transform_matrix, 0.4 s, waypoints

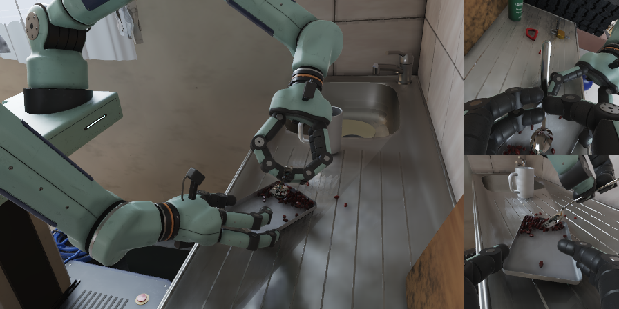R 667 -59 34, 46 78 -43, 86 -51 0, 86, tips 0 -60 177, 15 32 177, -15 65 177. L 741 -50 110, -9 -73 -68, -93 -18 32, 0, tips 0 13 159, 15 -7 160, -15 -7 160. Camera 865 -605 469, -32 82 -47, 94 31 -11
right matrix: 0.218 0.859 0.463 0.667 0.366 -0.512 0.777 -0.059 0.905 0.000 -0.426 0.034; gripper: 0.086; thumb: 0.000 -0.060 0.177; index: 0.015 0.032 0.177; middle: -0.015 0.065 0.177
left matrix: 0.356 -0.930 -0.094 0.741 -0.658 -0.178 -0.732 -0.050 0.664 0.322 -0.675 0.110; gripper: 0.000; thumb: 0.000 0.013 0.159; index: 0.015 -0.007 0.160; middle: -0.015 -0.007 0.160

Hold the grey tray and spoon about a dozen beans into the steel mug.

right matrix: 0.219 0.859 0.463 0.667 0.365 -0.512 0.777 -0.059 0.905 -0.001 -0.425 0.035; gripper: 0.071; thumb: 0.000 -0.037 0.175; middle: -0.015 0.029 0.175
left matrix: 0.350 -0.931 -0.107 0.739 -0.656 -0.162 -0.737 -0.050 0.669 0.328 -0.667 0.108; thumb: 0.000 0.010 0.157; index: 0.015 -0.005 0.160; middle: -0.015 -0.006 0.159
